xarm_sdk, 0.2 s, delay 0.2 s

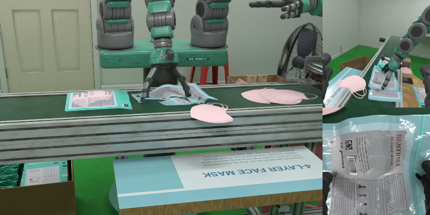R 599 -68 820, 34 4 -94, 19 -98 3, 126, tips 0 -75 145, 12 74 146, -12 76 146. L 577 257 1088, 30 -95 -7, -95 -30 6, 126, tips 0 75 145, 12 -74 147, -12 -74 147. Camera 1744 -261 1219, -92 14 -36, 15 99 2
right.set_servo_cartesian([599.3, -68.4, 820.3, 178.4, -19.8, 11.7])
right.set_gripper_position(850)
right.move_thumb(0.0, -74.9, 145.5)
right.move_index(11.5, 74.3, 146.4)
right.move_middle(-11.5, 76.1, 146.5)
left.set_servo_cartesian([577.2, 257.0, 1088.4, 140.3, -84.8, -32.8])
left.set_gripper_position(850)
left.move_thumb(0.0, 75.1, 145.4)
left.move_index(11.5, -74.1, 146.5)
left.move_middle(-11.5, -74.1, 146.5)

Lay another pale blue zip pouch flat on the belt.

right.set_servo_cartesian([599.7, -69.9, 821.5, 177.8, -19.7, 11.9])
right.move_thumb(0.0, -69.2, 147.7)
right.move_index(11.5, 74.2, 146.5)
right.move_middle(-11.5, 74.5, 146.5)
left.set_servo_cartesian([577.3, 257.1, 1088.4, 140.3, -84.8, -32.9])
